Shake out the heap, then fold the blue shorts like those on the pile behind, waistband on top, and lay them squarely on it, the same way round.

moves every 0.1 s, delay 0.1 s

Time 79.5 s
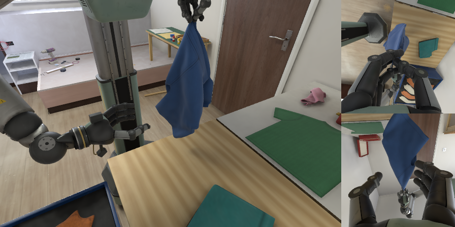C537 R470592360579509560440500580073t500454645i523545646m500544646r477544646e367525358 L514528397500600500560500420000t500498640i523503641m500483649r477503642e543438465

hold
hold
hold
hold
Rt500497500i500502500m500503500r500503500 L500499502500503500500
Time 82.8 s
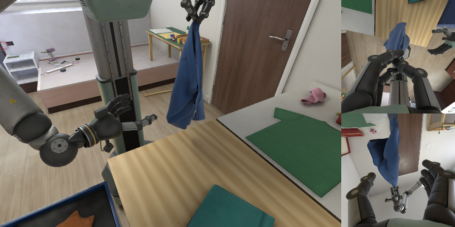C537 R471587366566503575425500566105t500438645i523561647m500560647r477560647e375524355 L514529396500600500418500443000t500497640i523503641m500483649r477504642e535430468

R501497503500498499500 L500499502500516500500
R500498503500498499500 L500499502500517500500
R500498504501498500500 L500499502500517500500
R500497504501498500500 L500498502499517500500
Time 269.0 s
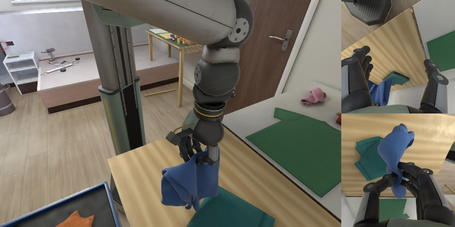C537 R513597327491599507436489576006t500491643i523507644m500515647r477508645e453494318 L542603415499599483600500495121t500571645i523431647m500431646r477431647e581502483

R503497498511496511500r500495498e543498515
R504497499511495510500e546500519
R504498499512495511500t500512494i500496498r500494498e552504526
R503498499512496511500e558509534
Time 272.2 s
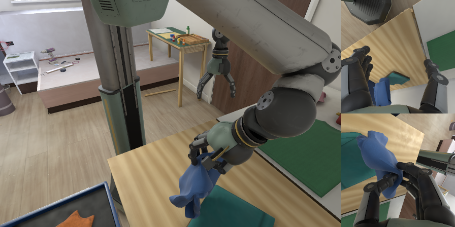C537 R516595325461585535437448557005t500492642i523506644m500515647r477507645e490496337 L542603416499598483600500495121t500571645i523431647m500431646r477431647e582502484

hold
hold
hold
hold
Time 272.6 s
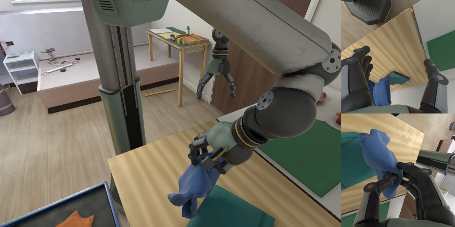C537 R516595325461585535437448557005t500492642i523506644m500515647r477507645e490496337 L542603416499598483600500495121t500571645i523431647m500431646r477431647e582502484

hold
hold
hold
hold
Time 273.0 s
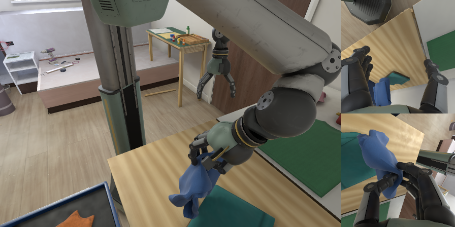C537 R516595325461585535437448557005t500492642i523506644m500515647r477507645e490496337 L542603416499598483600500495121t500571645i523431647m500431646r477431647e582502484

hold
hold
hold
hold
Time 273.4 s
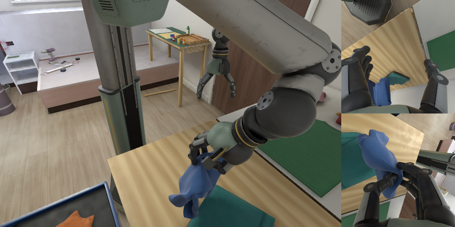C537 R516595325461585535437448557005t500492642i523506644m500515647r477507645e490496337 L542603416499598483600500495121t500571645i523431647m500431646r477431647e582502484

hold
hold
hold
hold
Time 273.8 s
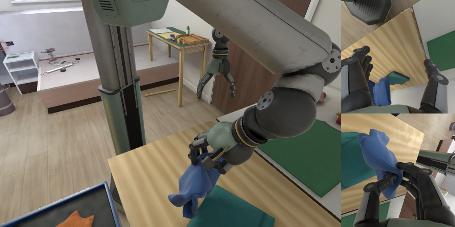C537 R516595325461585535437448557005t500492642i523506644m500515647r477507645e490496337 L542603416499598483600500495121t500571645i523431647m500431646r477431647e582502484

hold
hold
hold
hold
R501499500499500499500e505500504
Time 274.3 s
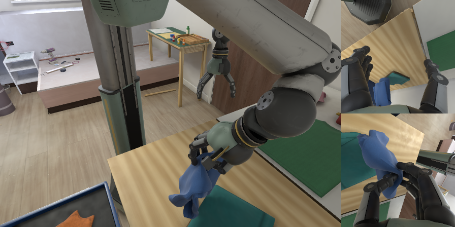C537 R516595325461585535437448557005t500492642i523506644m500515647r477507645e490496337 L542603416499598483600500495121t500571645i523431647m500431646r477431647e582502484

R505499497498500498500e505498506
R510499494497499496500
R513500492496499494500
R516500490494499493500
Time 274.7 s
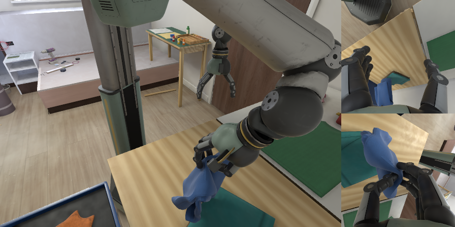C537 R520596322464588532434452558005t500492643i523506644m500515647r477507645e491495338 L542603416499598483600500495121t500571645i523431647m500431646r477431647e582502484

R517500488493498492500
R518500488493498492500
R518500488494498492500
R518501488494499492500
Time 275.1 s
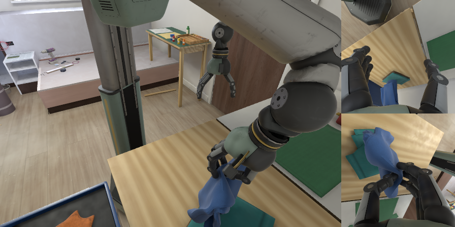C537 R529597316474594523428466560005t500492643i523506644m500515647r477507645e489494337 L542603415499598483600500495121t500571645i523431647m500431646r477431647e582502484

R518501487493499492500
R518501487493498492500
R519500488493498492500m500487496e502508502
R518500488493499492500e501511501
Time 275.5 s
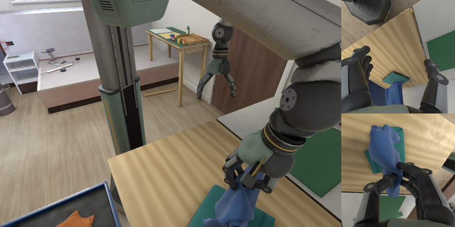C537 R538598310485598513423480561005t500491643i523506644m500515647r477507645e489494336 L542603416499598483600500495121t500571645i523431647m500431646r477431647e582502484

R517501488493499492500
R518501488493498492500t500513494i500496499
R518501488494498493500e505510505
R516500489494499493500e503510503
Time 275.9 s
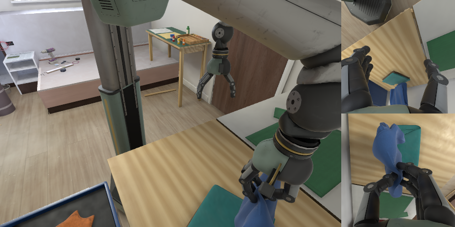C537 R546599304496600504420495560005t500491643i523505644m500514647r477507645e488496336 L542603416499598483600500495121t500571645i523431647m500431646r477431647e582502484

R515500491494499493500m500487495
R511499493496499495500i500496498
R506500496497499497500
R503498498t500514493
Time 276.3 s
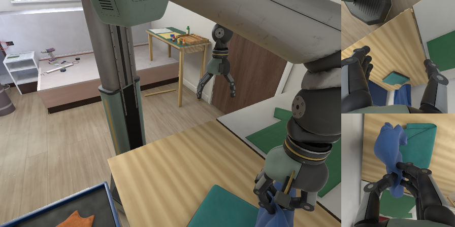C537 R553600299504600497419505559005t500491643i523505645m500514647r477506645e488499336 L542603416499598483600500495121t500571645i523431647m500431646r477431647e582502484

R500498500499500498500
hold
hold
hold
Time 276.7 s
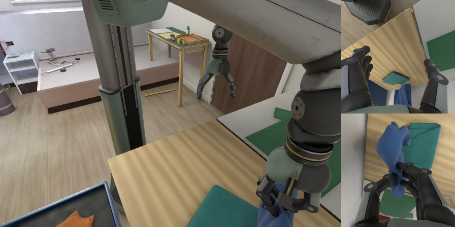C537 R554600299506600496419507559005t500491643i523505644m500514647r477506645e487499335 L542603416499598483600500495121t500571645i523431647m500431646r477431647e582502484

hold
R499498502
hold
hold
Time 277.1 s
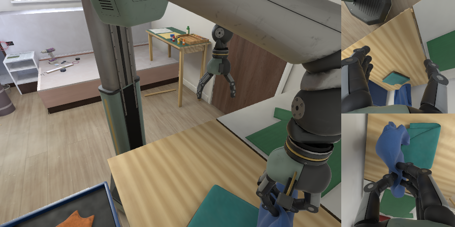C537 R554600299506600496419508559005t500491643i523505644m500514647r477506645e487499335 L542603416499598483600500495121t500571645i523431647m500431646r477431647e582502484

hold
hold
hold
hold
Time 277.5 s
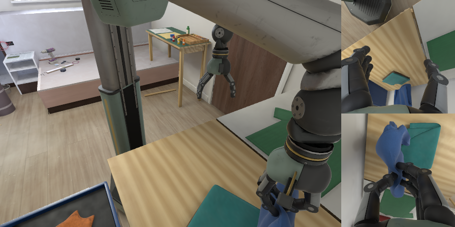C537 R554600299506600496419507559005t500491643i523505644m500514647r477506645e488499335 L542603416499598483600500495121t500571645i523431647m500431646r477431647e582502484

hold
hold
hold
hold
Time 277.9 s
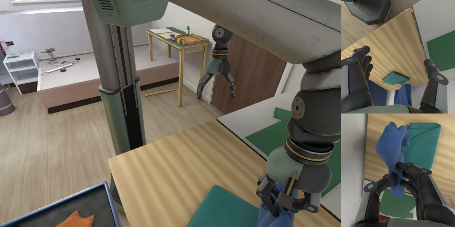C537 R554600299506600496419507559005t500491643i523505644m500514647r477506645e487499335 L542603416499598483600500495121t500571645i523431647m500431646r477431647e582502484

hold
hold
hold
hold
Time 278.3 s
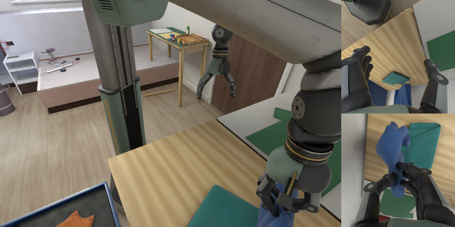C537 R554600299506600496419507559005t500491643i523505644m500514647r477506645e487499335 L542603416499598483600500495121t500571645i523431647m500431646r477431647e582502484

hold
hold
hold
hold
hold
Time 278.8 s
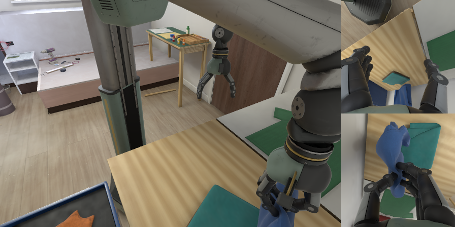C537 R554600299506600496419507559005t500491643i523505644m500514647r477506645e487499335 L542603416499598483600500495121t500571645i523431647m500431646r477431647e582502484

R497498500502500499500
R495497498505500497500
R493497496508499495500
R492498495509499494500
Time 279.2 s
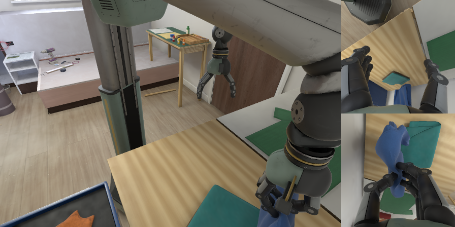C537 R553599298509600501420507559005t500491643i523505644m500514647r477507645e486499335 L542603416499598483600500495121t500571645i523431647m500431646r477431647e582502484

R491498494510500493500
R491497495511500493500
R491498495511500493500
R492498496510500493500
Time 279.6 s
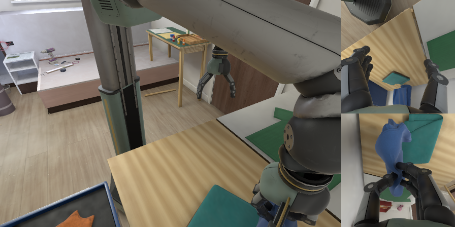C537 R550599295518597517420505560005t500491643i523505644m500514647r477507645e482501332 L542603415499598483600500495121t500571645i523431647m500431646r477431647e582502484

R493498497508499495500
R495498499506499496500
R497497501
hold
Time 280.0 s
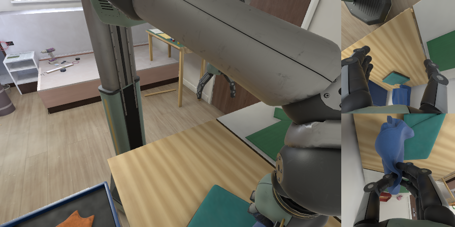C537 R549599293525593528420504559005t500491643i523505644m500514647r477507645e483506333 L542603415499598483600500495121t500571645i523431647m500431646r477431647e582502484

hold
hold
hold
hold
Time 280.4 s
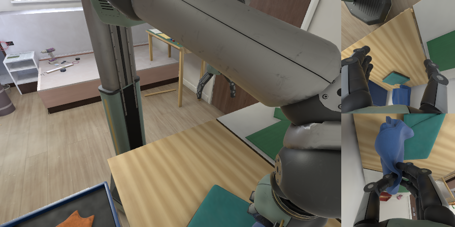C537 R548599293525593528420504560005t500491643i523505644m500514647r477507645e483506333 L542603415499598483600500495121t500571645i523431647m500431646r477431647e582502484

R498498504
hold
hold
R498498503
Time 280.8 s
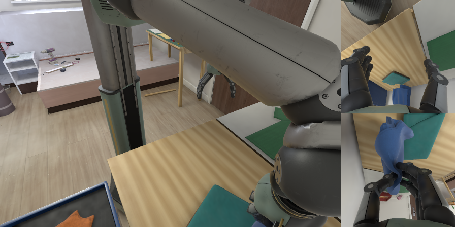C537 R548599293525593528420504559005t500491643i523505644m500514647r477507645e482506332 L542603415499598483600500495121t500571645i523431647m500431646r477431647e582502484

hold
hold
hold
hold
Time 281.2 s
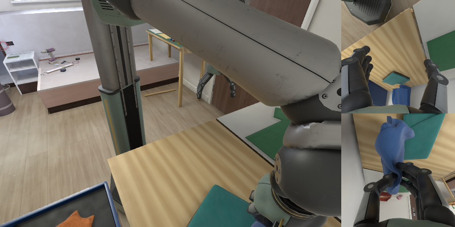C537 R548599293525593528420504560005t500491643i523505644m500514647r477507645e482506332 L542603415499598483600500495121t500571645i523431647m500431646r477431647e582502484

hold
hold
hold
hold
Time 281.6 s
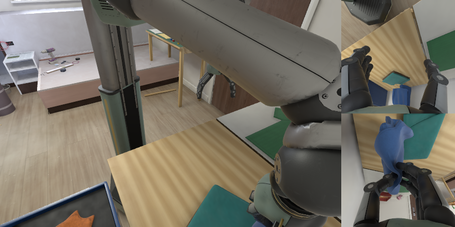C537 R548599293525593528420504560005t500491643i523505644m500514647r477507645e482506332 L542603415499598483600500495121t500571645i523431647m500431646r477431647e582502484

hold
hold
hold
hold
hold
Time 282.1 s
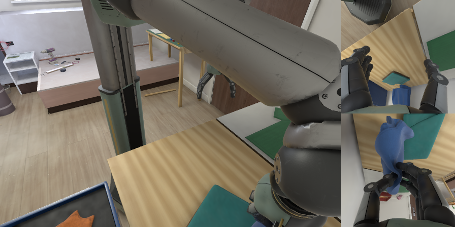C537 R548599293525593528420504560005t500491643i523505644m500514647r477507645e482506332 L542603415499598483600500495121t500571645i523431647m500431646r477431647e582502484

hold
hold
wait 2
R497498504 B501500500
R494498506 B504500500
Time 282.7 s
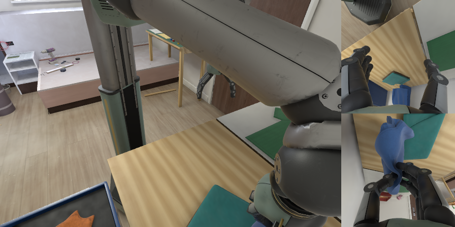C537 R548599293525593528420504560005t500491643i523505644m500514647r477507645e482506332 L542603415499598483600500495121t500571645i523431647m500431646r477431647e582502484

R492498507 B507500500
R491499507 B510500500
R489500508 B512500500
R488499509 B514500500
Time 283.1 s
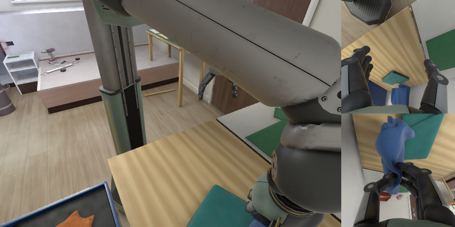C537 R548599293525593528420504560005t500491643i523505644m500514647r477507645e479504327 L544603414499598483600500495121t500571645i523431647m500431646r477431647e584502482

R488498509501500500500 B513500500
R488497509 B513500500
R489497509 B511500500
R491498508 L499499502 B509500500
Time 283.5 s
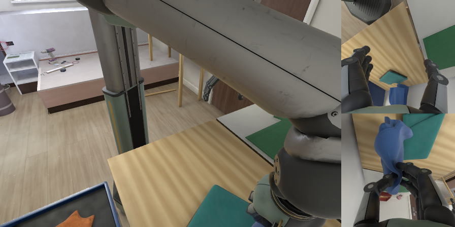C537 R548599293525593528420503560005t500491643i523505644m500514647r477507645e475502319 L549603411499598483600500495121t500571645i523431647m500431646r477431647e589502479

R494499506 B505500500
hold
hold
hold
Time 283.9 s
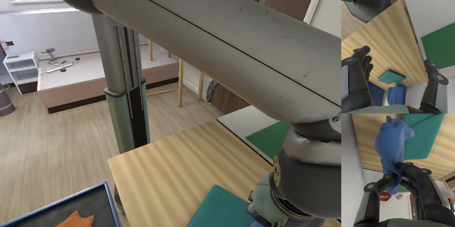C537 R548599293525593528420503560005t500491643i523505644m500514647r477507645e473501316 L552603409499598483600500495121t500571645i523431647m500431646r477431647e591502478

hold
hold
hold
hold
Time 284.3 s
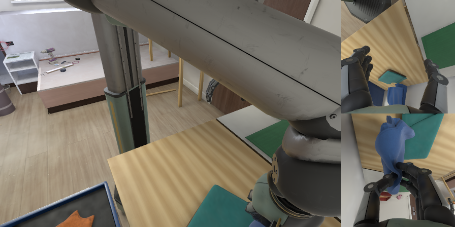C537 R548599293525593529420503560005t500491643i523505644m500514647r477507645e473501316 L551603410499598483600500495121t500571645i523431647m500431646r477431647e591502478

hold
hold
hold
hold
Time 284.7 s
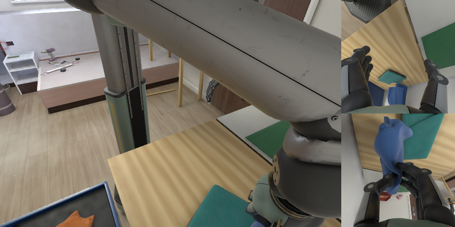C537 R548599293525593529420503560005t500491643i523505644m500514647r477507645e473501316 L551603409499598483600500495121t500571645i523431647m500431646r477431647e591502478

hold
hold
R499498502
hold
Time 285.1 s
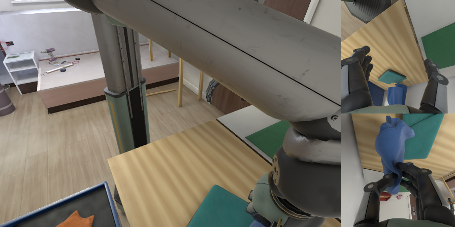C537 R548599293525593529420503560005t500491643i523505644m500514647r477507645e473501316 L551603409499598483600500495121t500571645i523431647m500431646r477431647e591502478

hold
hold
hold
hold
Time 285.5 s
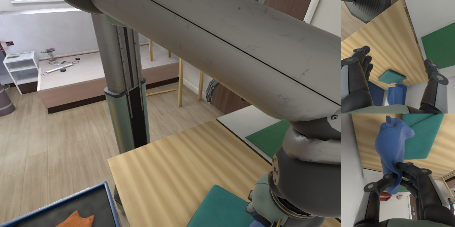C537 R548599293525593529420503560005t500491643i523505644m500514647r477507645e473501316 L551603409499598483600500495121t500571645i523431647m500431646r477431647e591502478

hold
hold
hold
hold
